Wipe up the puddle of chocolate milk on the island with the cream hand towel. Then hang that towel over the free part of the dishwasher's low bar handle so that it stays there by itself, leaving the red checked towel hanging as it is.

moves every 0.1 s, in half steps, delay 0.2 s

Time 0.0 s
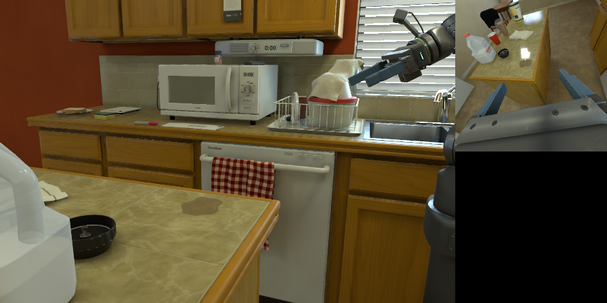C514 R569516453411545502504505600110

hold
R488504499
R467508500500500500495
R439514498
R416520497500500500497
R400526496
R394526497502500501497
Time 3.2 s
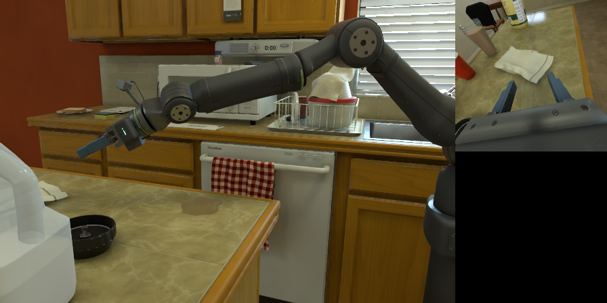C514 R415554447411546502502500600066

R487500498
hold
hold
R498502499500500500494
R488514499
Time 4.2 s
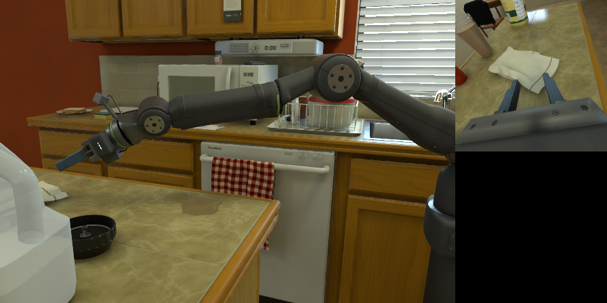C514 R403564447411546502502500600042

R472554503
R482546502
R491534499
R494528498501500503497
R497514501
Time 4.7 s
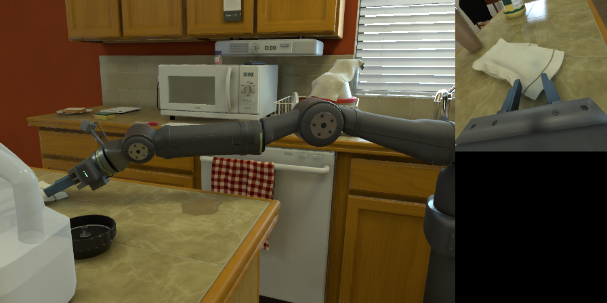C514 R397578448411546502502500600042

R500508500500500500490
R503508499499500497490
R504508501499500497490
R504508501501500498490
R504508501501500498490
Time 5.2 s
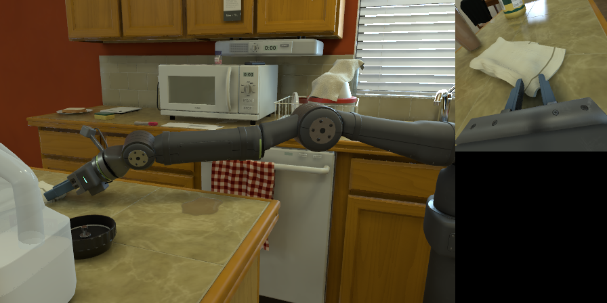C514 R396579447410545501502500600032

R504508501499500497490
R504508501499500497490
R504508501501500498490
R504508501501500498490
R504508501499500497490
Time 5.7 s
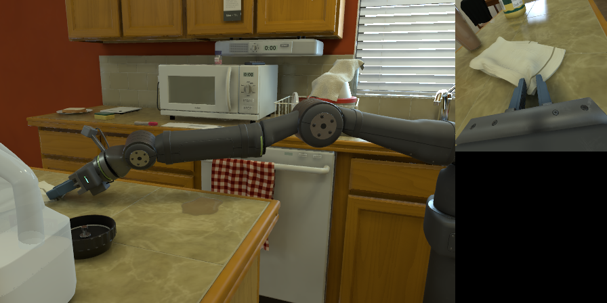C514 R397579448410544501502500600021

R504508501499500497494
R504508501499500497494
R503508499
hold
hold
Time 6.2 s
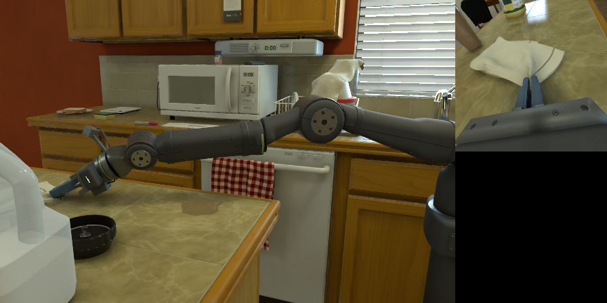C514 R397579448410544501502501600005

R513492499501500498490
R525472495
R536450493
R540438493499500497500
R548432493499500494500
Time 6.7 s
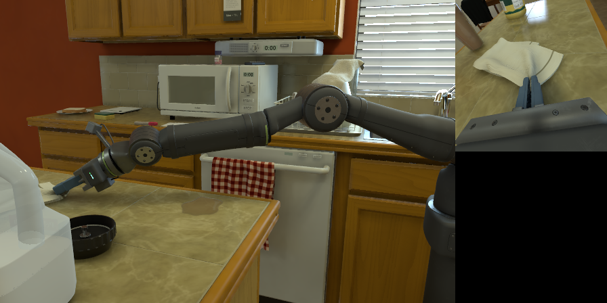C514 R402573447411545502502500600004

R553428492500502493500
R560420492499502490500
R563420491500502486500
R567418489500502486500
R571416487500502486500
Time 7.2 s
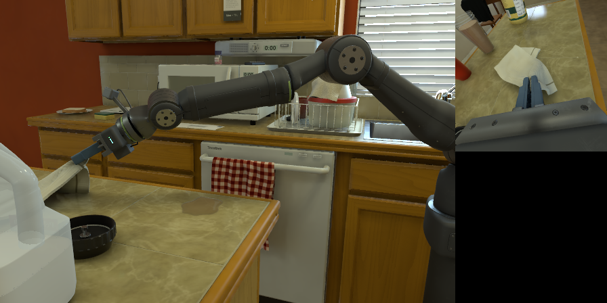C514 R416554445414551502503500600004

R574418489499504483500
R579424490499504480500
R587432488499504480500
R591440486499502480500
R599448484498502477500
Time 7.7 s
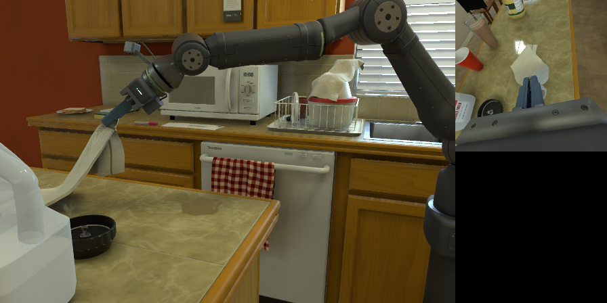C514 R437533442423563504506500600004

R605456486498504474500
R608468485499504473500
R609476483499504473500
R605484483498504474500
R598488486497504476500
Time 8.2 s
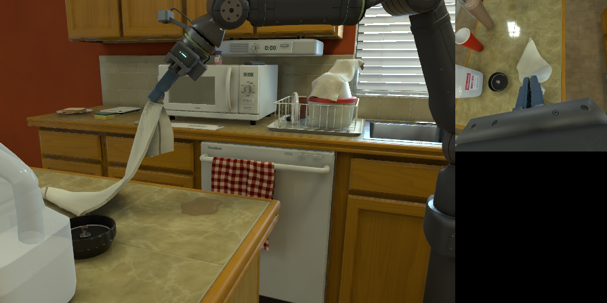C514 R464523438438578505509500600004

R577492489497502479500
R552494491500502486500
R524498497500502493500
hold
hold
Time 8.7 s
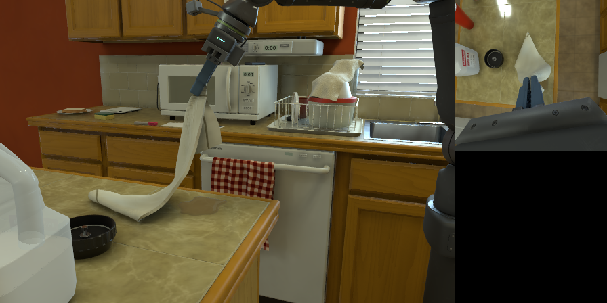C514 R482520435450586506511500599004

hold
hold
hold
hold
hold
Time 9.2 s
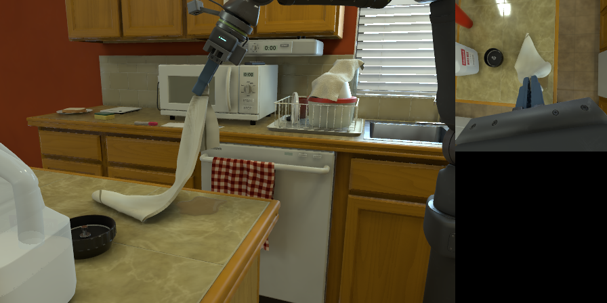C514 R482520436450587505511500599004

hold
hold
R506520499
R511544498
R517570497
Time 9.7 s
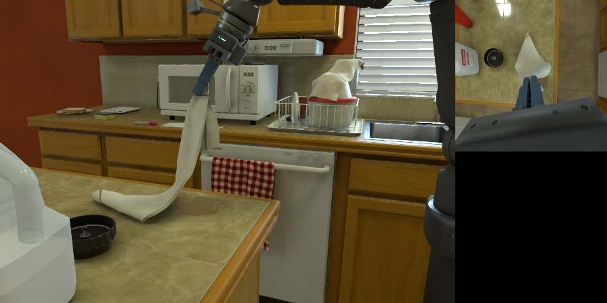C514 R482522435450587505511500599004

R522590495
R528604494
R528608494
R528610494
R527610496
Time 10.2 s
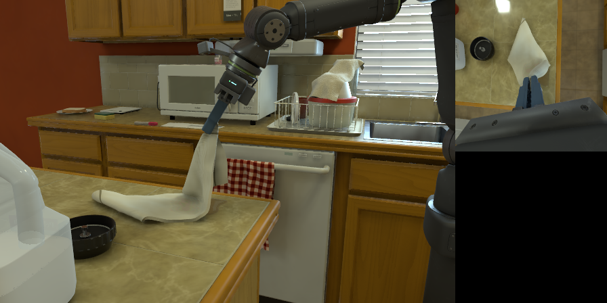C514 R488545434450586506511500599004

R527604499
R528598502
R526582505
R520562513
R514546533
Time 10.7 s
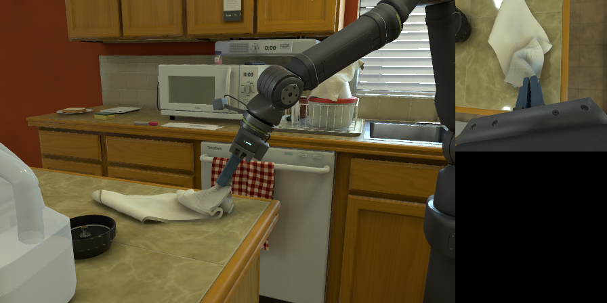C514 R495572434450587505511500599004

R505536551
R485520567
R467512572
R448510564
R435510544
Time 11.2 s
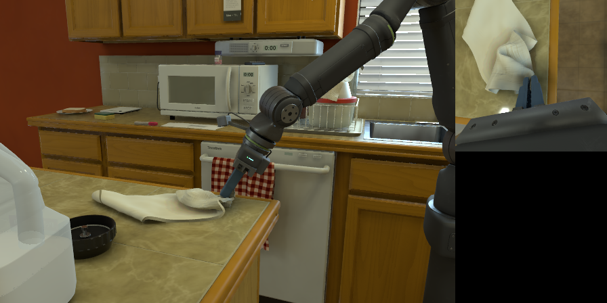C514 R493578447449586505511501599004

R429510525
R429510506
R434510488
R437510475
R449510461
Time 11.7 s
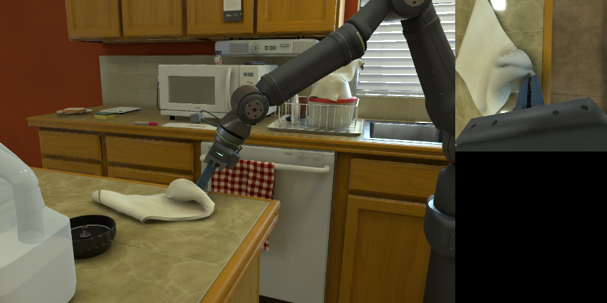C514 R477578452450586505511500599004

R458510448
R471510435
R482510429
R500512428
R516510432
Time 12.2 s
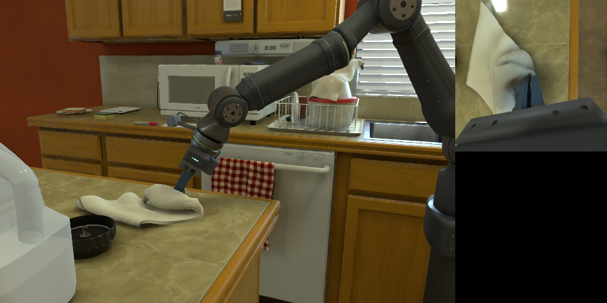C514 R467578439450586506511500599004

R531510439
R541510448
R555510457
R565510471
R575510487
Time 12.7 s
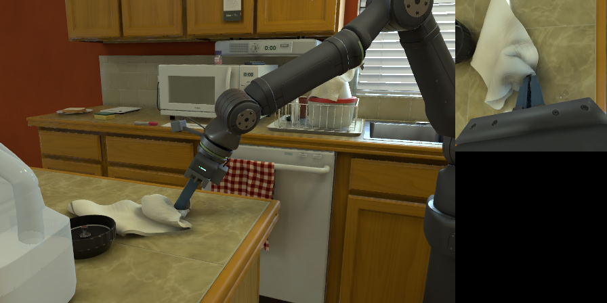C514 R475578425449586506511500599004

R578510506
R573510531
R563510554
R538510573
R511510581
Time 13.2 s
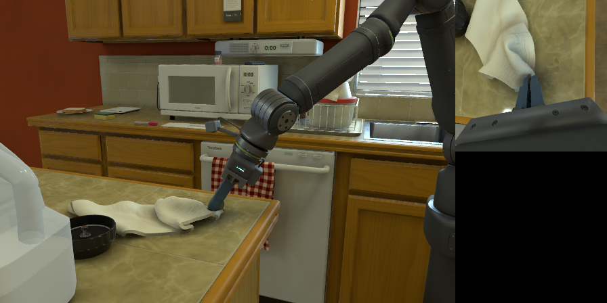C514 R492578429449586505511501599004

R479510579
R453510565
R430510537
R421510508
R433510478
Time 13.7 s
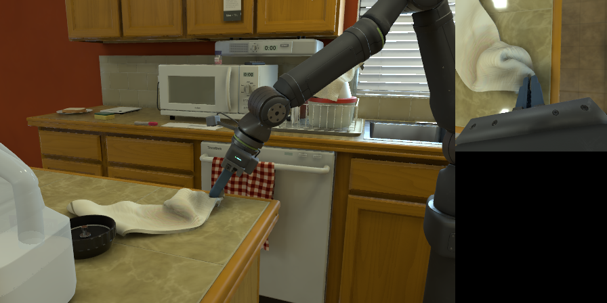C514 R486578445450586505511501599004

R457510457
R484510451
R501510455
R506510473
hold
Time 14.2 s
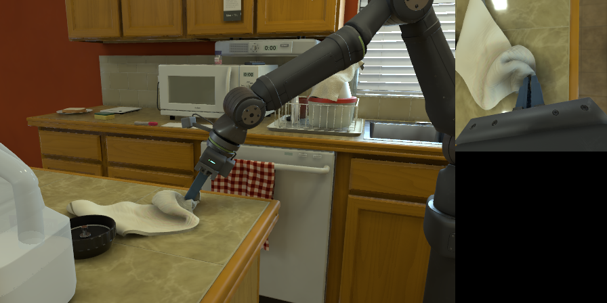C514 R477578437449586506511500599004

hold
hold
R503494499
R506476506499502497500
R508452513499504497500
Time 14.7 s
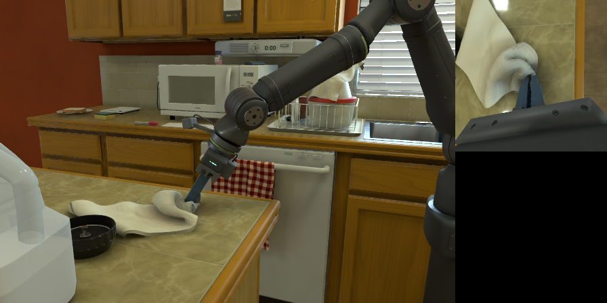C514 R477578436449586506511500599004

R510428518500506500500
R512404522500508500500
R512396525500510500500
R515390529500512500500
R515390529502510501500
